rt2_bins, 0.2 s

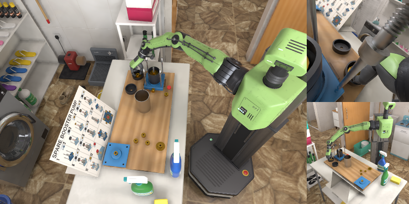R 217 -737 43, 5 11 -99, 95 -31 2, 15, tips 14 26 124, 15 68 126, 6 45 71, -10 41 66. Base. Camera 669 131 1169, -29 -46 -84, -78 62 -7

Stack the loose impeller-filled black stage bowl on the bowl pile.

0 128 128 132 128 128 133 216 128 128 128 128 128 128 128 128 129 128 128 128 128 128 128
